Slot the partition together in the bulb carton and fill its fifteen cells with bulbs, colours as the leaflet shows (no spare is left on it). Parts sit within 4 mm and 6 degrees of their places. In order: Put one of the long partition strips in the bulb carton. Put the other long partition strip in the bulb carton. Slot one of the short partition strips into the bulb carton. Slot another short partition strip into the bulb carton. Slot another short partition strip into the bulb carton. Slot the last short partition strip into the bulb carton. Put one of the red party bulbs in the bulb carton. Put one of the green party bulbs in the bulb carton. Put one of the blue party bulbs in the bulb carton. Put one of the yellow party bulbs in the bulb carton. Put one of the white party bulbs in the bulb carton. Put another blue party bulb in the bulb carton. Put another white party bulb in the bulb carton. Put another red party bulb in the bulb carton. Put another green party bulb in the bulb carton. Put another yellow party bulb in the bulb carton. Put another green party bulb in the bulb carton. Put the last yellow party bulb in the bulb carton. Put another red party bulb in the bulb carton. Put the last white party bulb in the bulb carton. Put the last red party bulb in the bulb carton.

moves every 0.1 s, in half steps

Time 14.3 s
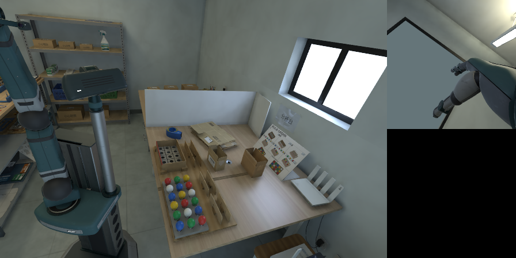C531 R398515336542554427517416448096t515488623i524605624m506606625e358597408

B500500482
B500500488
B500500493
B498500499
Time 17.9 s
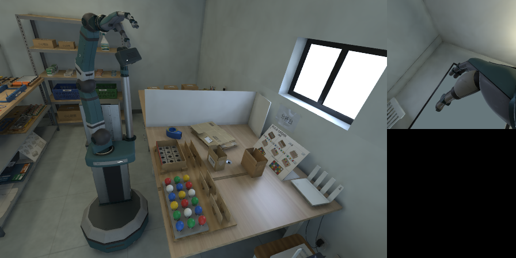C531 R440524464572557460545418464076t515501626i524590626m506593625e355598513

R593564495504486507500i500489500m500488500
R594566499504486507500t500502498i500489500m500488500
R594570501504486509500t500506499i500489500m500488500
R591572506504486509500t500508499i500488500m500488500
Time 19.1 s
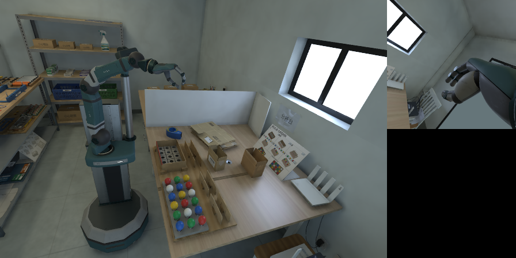C531 R492573473564576485571435474017t516529623i524560625m506561624e363596507

R562586540503488514500t501511498i499496499m500496499
R560588543503488514500t501515496i499494498m500495498
R556590545503488514500t501515496m500493498
R553592546503488514500t499495502i501504501m500503501
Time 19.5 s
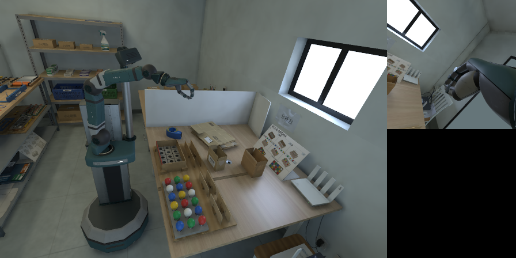C531 R504592482556582492580443479000t517543620i523555623m506556622e369596505

R549590549501488514500t498488504i501508502m500507503
R547592551501488516500
R546594552501488516500
R542592553501488514500
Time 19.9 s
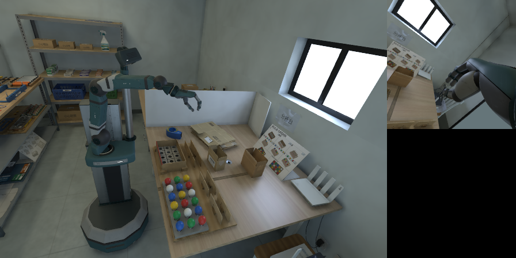C531 R514612492547588497587453486018t515530624i524563625m506563625e376597504

R538592555501488514500
R534594556501488514500
R532596557501488514500
R531594559501488514500
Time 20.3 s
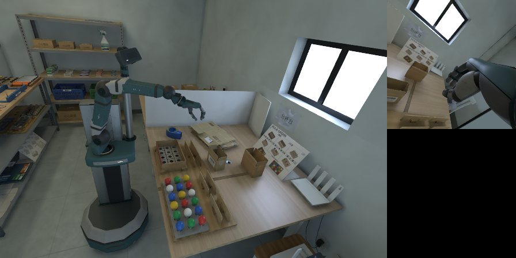C531 R521632504538593501592462494018t515530624i524563625m506563625e385598505

R529596559499488515500
R526596558499488515500
R524596558499490515500
R520596559499490515500
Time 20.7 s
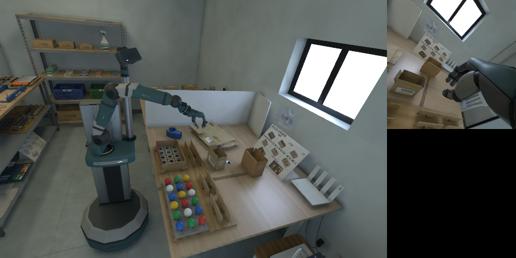C531 R526653516527596503596473502018t515530624i524563625m506563625e395601506

R517596562499490513500
R515598560499490513500
R510598559499490513500
R506598560499488513500
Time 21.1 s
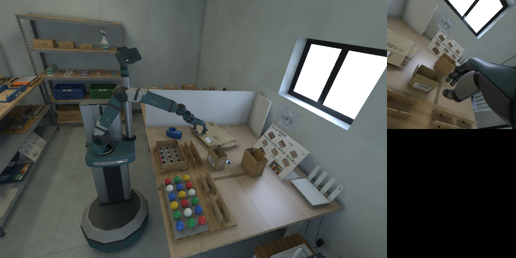C531 R529674528517598503598482510018t515530624i524563625m506563625e405606510

R501598561498488511500
R495598562498488511500
R490598559498490511500
R486598558498490511500
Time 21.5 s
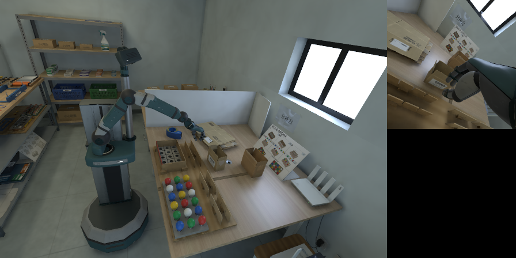C531 R527695540509600503598490518018t515530624i524563625m506563625e414611514

R480598559498488509500
R471596559498488509500
R467594556498488509500
R464586551497490507500
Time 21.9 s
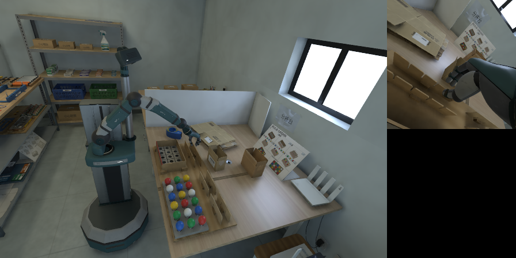C531 R521716552503600501596497526018t515530624i524563625m506563625e420617520

R465578546499490506500
R471558537499494504500
R478538523500496502500
R488518513
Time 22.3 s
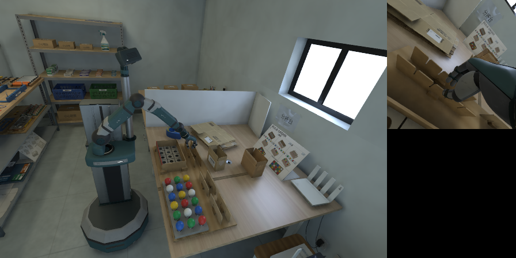C531 R516727558500600500595500530018t515530624i524563625m506563625e423621524

R495506505500498500500
hold
hold
R498512498
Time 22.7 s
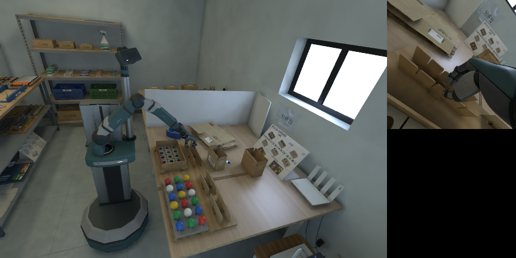C531 R516727559500600500595500531018t515530624i524563625m506563625e423621524

R495528497
R497536496
R500532498
R500518498
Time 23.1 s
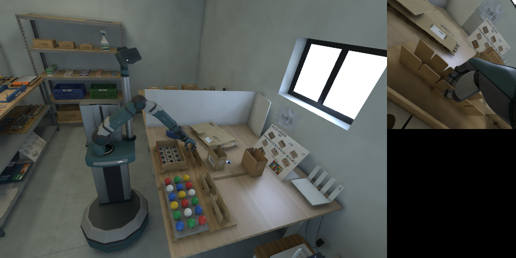C531 R515734558500600500595500531018t515530624i524563625m506563625e425623525

hold
hold
Rt500505500i500497500m500495500
hold
Ri500497500m500495500
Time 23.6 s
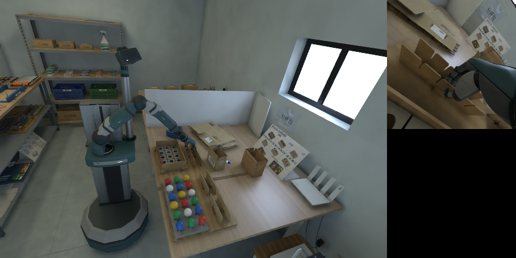C531 R515735558500600500595500531013t515533624i524561625m506560625e426624525

Rt500504500i500496500m500495500
Rt500504500m500495500
Ri500496500m500495500
Rt500504500i500496500m500495500
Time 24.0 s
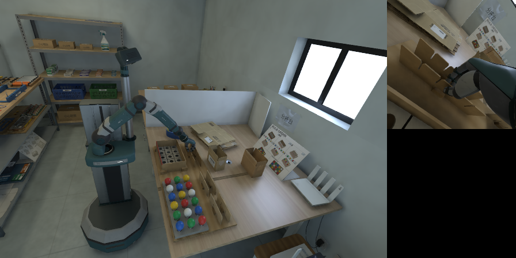C531 R515735558500600500595500531004t515537624i524557625m506555626e426624525

Rt500504500i500496500
Rt500499500i500496500m500500499
Ri500496500
Rt501507498i499498499m500495498
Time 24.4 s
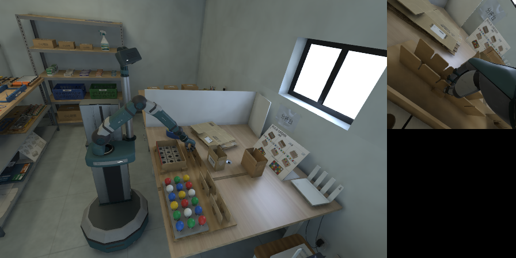C531 R515734558500600500595500531002t515537625i524553625m506554625e426624525

Rt502516495i499496498m500492497
R498498500t502521493i498493497m499490496
R500486500t502519493i498493497m499490495
R500470500i498492497
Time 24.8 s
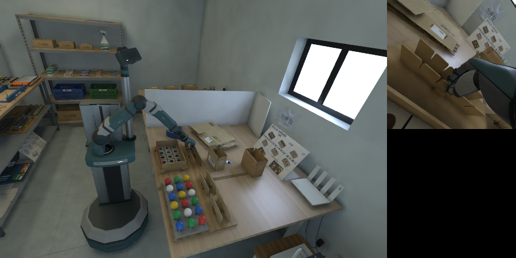C531 R515734558500600500595500531000t515540624i524553625m506553626e425623525

R500450500t502517493
R498434498500500500500
R491422496
R478416492502500498500
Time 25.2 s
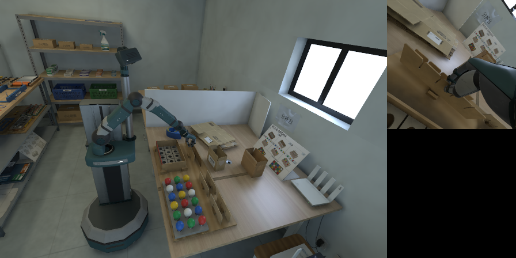C531 R514721558500600500595500531000t515540624i524553625m507552625e419617523

R456430487
R434450479502500498500
R419474474502500498500
R412490471502500498500
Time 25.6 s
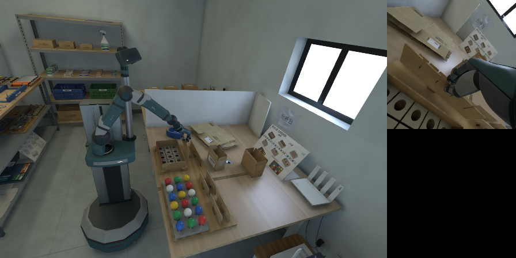C531 R502709554503600501595497531000t515540624i524553625m507552625e405607518

R412500471500500498500
R419502472500500498500
R439502480
R458502486500500500500t501517493m498489494
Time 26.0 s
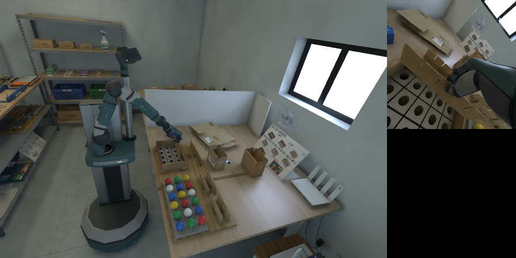C531 R486709549505600502595494531000t515540624i524553625m507552625e393601514

R480502494
hold
hold
R500500500
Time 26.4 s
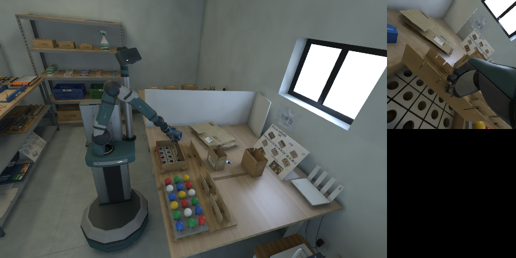C531 R483710548505600502595495531000t515540624i524553625m505552625e391601514

B501500500
B509500500
B521500500
B528500500
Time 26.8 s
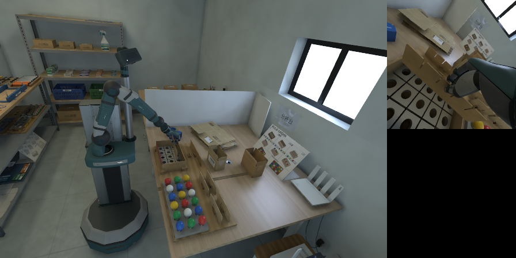C531 R484710544505600501595495531000t515540624i524553625m505552625e392601510

B523500501
hold
hold
hold
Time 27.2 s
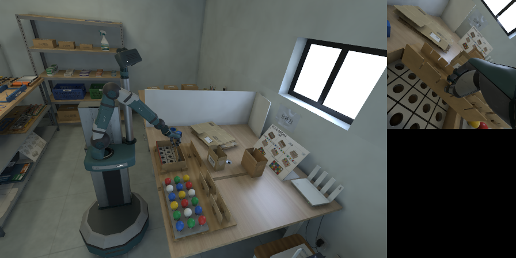C531 R486710539505600502595495531000t515540624i524553625m505552625e394601504

hold
Rt500517494i498493497
hold
hold
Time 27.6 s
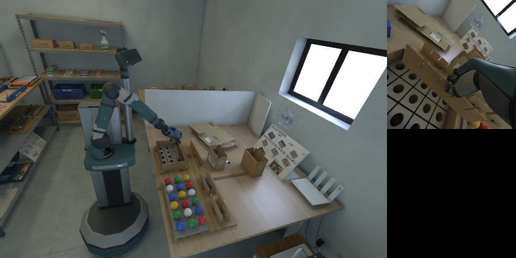C531 R486710539505600502595495531000t515540624i523553625m505552625e394601505

hold
R498502509500498500500
R494504522500496500500
R490506533500492500500
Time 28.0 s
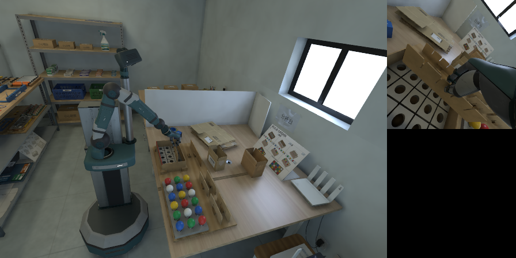C531 R485710541505600502595495532000t515540624i523553625m505552625e394601505

R490506539500490500500
R491506537500492500500
R493504526502494500500
R495502515
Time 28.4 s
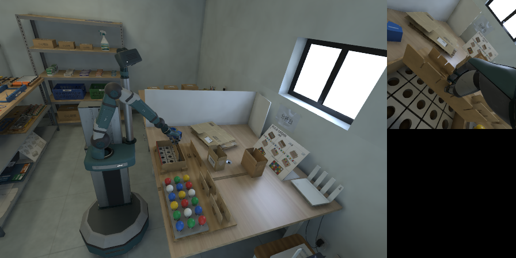C531 R484711547505600502593495538000t515540624i523554625m505552625e395601507

hold
hold
hold
B503500500
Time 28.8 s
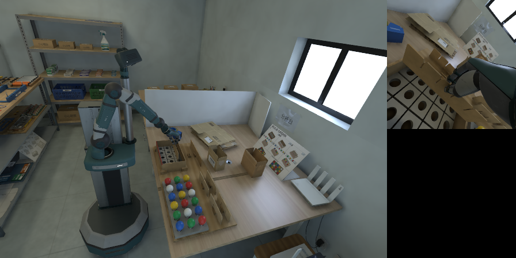C531 R483712548505600502592495538000t515540624i523554625m505552625e395601507

B509500500
B513500500
B510500500
hold
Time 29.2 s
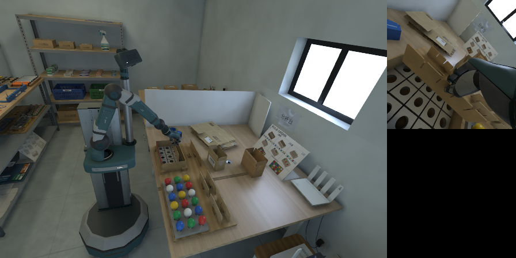C531 R484712544505600503592495538000t515540624i523554625m505552625e396601503

hold
hold
R502500498500500500500t499517493i499493497
hold
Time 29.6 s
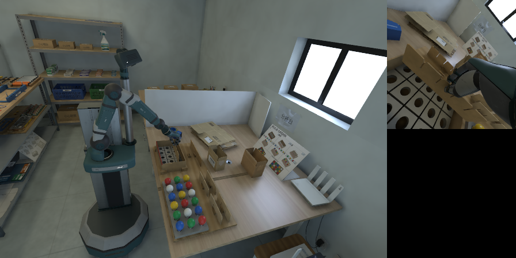C531 R484712544505600503592495538000t514540624i523553625m505552625e396601503

hold
hold
R497500507
R495500515500498502500
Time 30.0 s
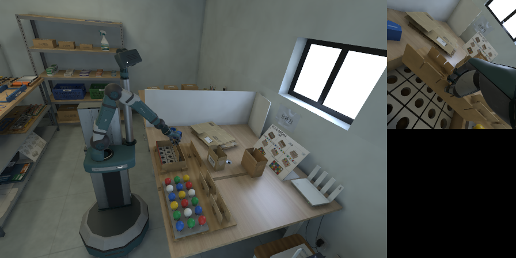C531 R484712545505600503592495538000t514540624i523553625m505552625e396601504

R494500520500496502500
R493500518
R496500511
hold
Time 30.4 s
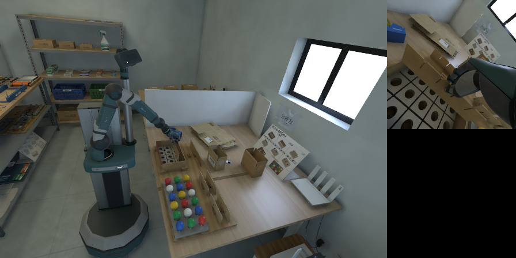C531 R483712548504600503592495540000t514540624i523553625m505552625e397602505

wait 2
R500500500
R502504500498500502500
R502510500
R500516500
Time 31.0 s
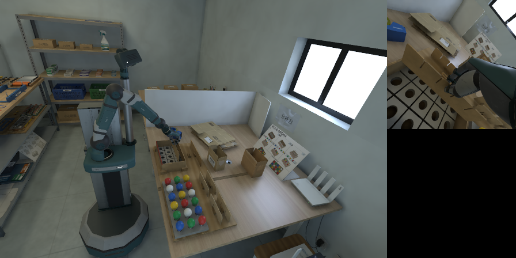C531 R484713548503600502592497540000t514540624i523553625m505552625e398602505

R498524498
R498534498
R500544500502502500500m500488493
R500548500
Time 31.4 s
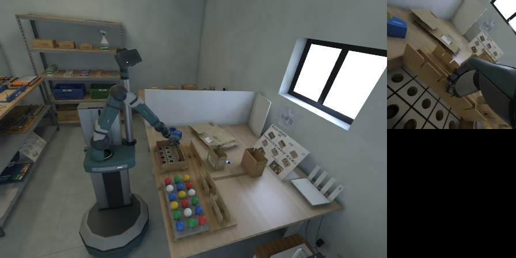C531 R483721548503600503592496539000t514540624i523553625m506552625e402604507

R500542498502502498500
R500530498
R500516500
hold
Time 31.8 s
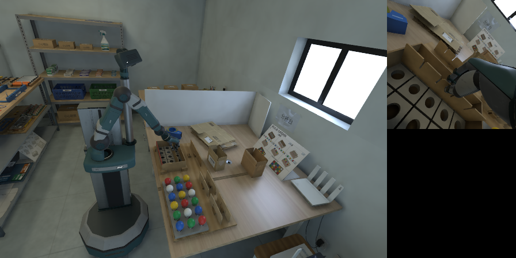C531 R484727548504600504592495539000t514540624i523553625m506552625e406606509

hold
hold
R498490500
R498480500
R500468498
